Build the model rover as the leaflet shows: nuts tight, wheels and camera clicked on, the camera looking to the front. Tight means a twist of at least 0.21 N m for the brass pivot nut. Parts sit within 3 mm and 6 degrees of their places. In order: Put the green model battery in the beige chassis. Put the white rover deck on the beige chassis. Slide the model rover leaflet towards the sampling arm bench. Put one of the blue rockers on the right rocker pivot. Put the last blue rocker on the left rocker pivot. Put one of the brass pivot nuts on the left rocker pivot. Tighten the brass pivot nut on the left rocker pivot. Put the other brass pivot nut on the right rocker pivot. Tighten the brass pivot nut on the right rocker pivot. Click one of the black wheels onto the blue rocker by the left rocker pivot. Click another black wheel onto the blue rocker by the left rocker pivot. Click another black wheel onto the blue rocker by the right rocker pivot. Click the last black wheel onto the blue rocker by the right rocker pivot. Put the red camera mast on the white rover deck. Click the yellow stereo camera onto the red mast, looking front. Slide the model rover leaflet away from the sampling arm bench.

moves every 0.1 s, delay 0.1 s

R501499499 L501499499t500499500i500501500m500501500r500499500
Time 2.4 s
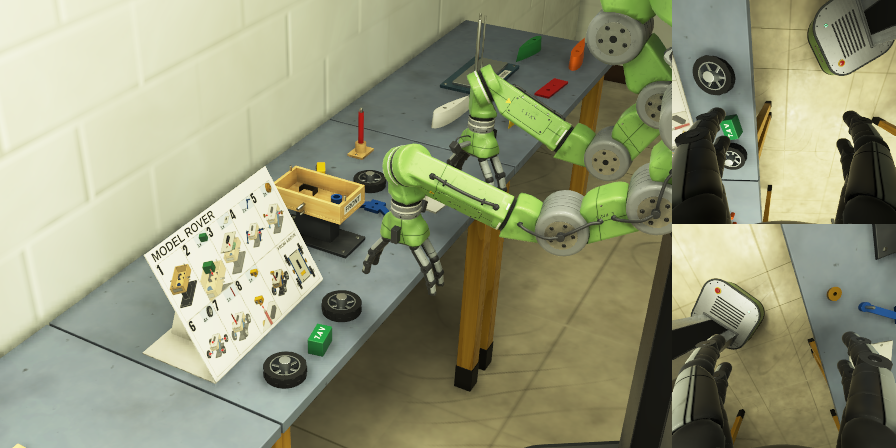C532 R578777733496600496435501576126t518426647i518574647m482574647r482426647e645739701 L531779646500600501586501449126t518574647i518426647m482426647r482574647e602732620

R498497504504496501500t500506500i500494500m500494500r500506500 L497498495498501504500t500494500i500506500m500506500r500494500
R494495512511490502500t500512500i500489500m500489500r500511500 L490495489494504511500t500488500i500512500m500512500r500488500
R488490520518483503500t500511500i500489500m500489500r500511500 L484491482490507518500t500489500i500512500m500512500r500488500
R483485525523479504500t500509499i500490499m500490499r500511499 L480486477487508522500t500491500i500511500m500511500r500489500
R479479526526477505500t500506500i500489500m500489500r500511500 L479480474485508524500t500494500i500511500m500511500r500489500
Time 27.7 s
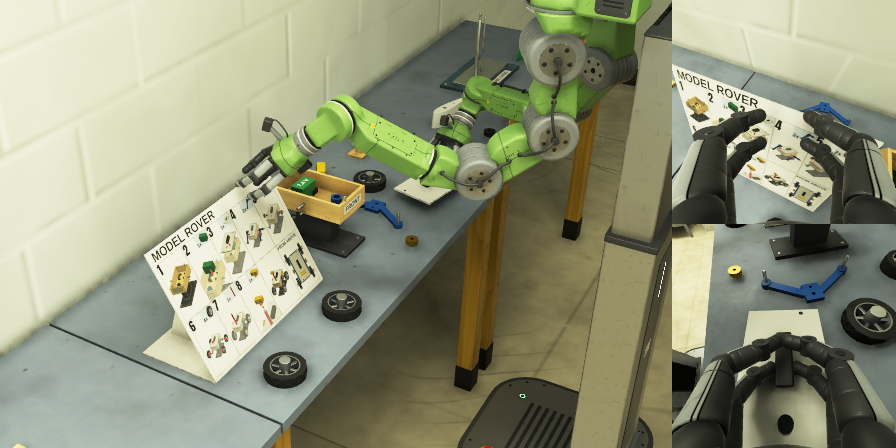C532 R561806807448568449430501572000t518493643i518505642m482516646r482484646e640748781 L452748689424564512515500599040t518529646i518472646m482472646r482528646e570738680

R463455471504532495500t500504498i500493497m500480492r500519492
R462458471503532497500t500497501i500503501m500490496r500509497
R464461473502531499500t500492502i500509503m500497499r500503499
R466466475501528501500t500493502i500509503r500503499
R468469477501526502500t500499500i500502501m500491497r500508497
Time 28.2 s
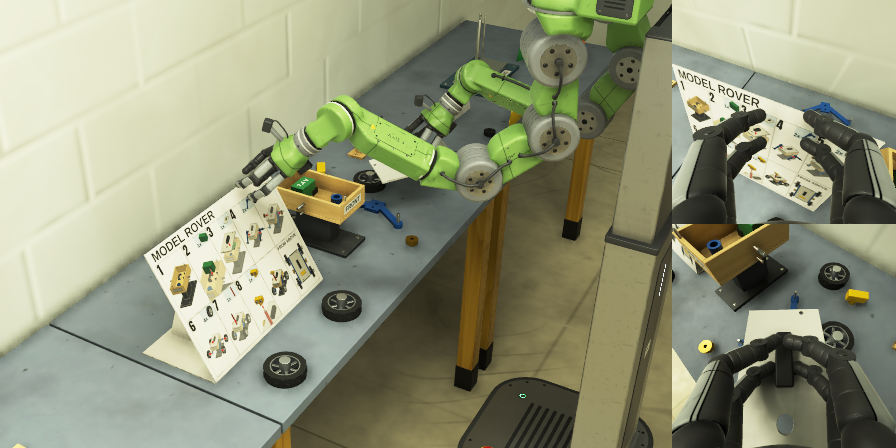C532 R542785793435575486479500598005t518488644i518509643m482517646r482483646e650747766 L452748688424564512515500599040t518529646i518472646m482472646r482528646e570738680

R469473477501525503500t500510496i500487494m500480492r500519492
R469476477501523504500t500517492i500477488m500471486r500528486
R468479476501523504500t500514494i500481490m500472486
R467480476501523505500t500507497i500489495m500476489r500524489
R466483474501524507500t500500501i500499500m500486494r500514495 L501499500
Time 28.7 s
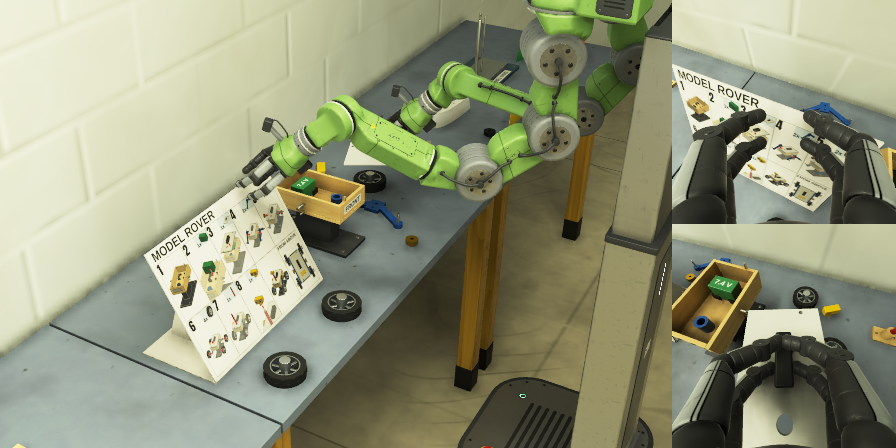C532 R525772782432572517522498598000t518494642i518504641m482515646r482484646e644744765 L452748688424564512515500599040t518529646i518472646m482472646r482528646e570738680

R463486472501523508500t500493503i500509504m500496499r500504499
R457489469501517506500t500493502i500509503m500497499r500503499
R451491466501511504500
R448495465t500505498i500494497m500486495r500514495
R449499465500502501500t500514494i500481491m500476489r500525489
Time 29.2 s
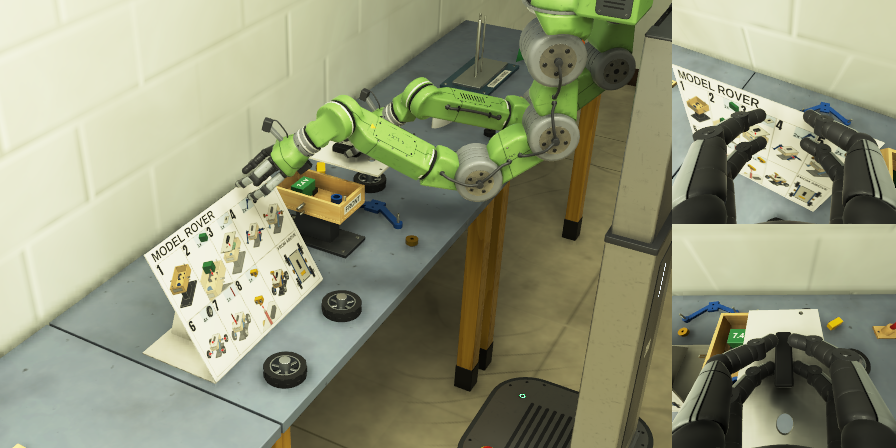C532 R502766767434564539551499586010t518486645i518513645m482517646r482482646e621740759 L452748688424564512515500599040t518529646i518472646m482472646r482528646e570738680

R457503471t500516492i500478488m500472485r500528486
R468506478t500511495i500484492m500473486
R482510488t500504498i500494497m500481492r500519492
R494512496t500496501i500504502m500491497r500509497
R500510501t500492503i500510504m500497499r500503499
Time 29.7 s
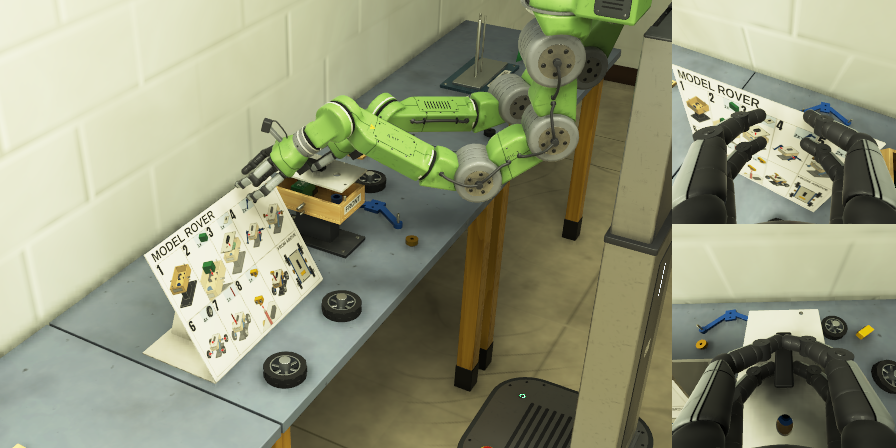C532 R484770754434564540552499586000t518493643i518504641m482516646r482483646e600729750 L451748688424564512515500599040t518529646i518472646m482472646r482528646e570738680

hold
Rt500499501i500502501m500492497r500508497
Rt500510496i500487494m500481492r500519492
R502499500t500517492i500477488m500472486r500528486
hold
